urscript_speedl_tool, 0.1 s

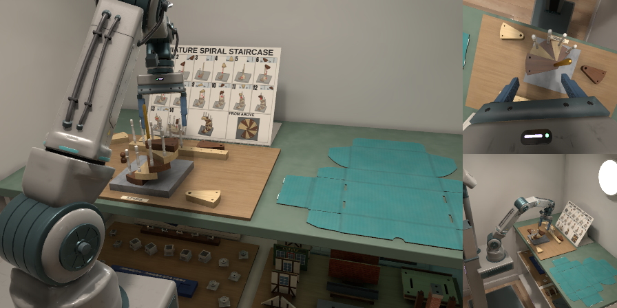R -181 362 930, 2 94 -35, -100 0 -8, 88. Camera 511, -1 44 90, 100 3 0

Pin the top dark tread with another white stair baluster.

speedl(in_tool([-0.153, -0.073, -0.046, 0.18, -0.60, -0.87]), a=5)
rq_move(72)
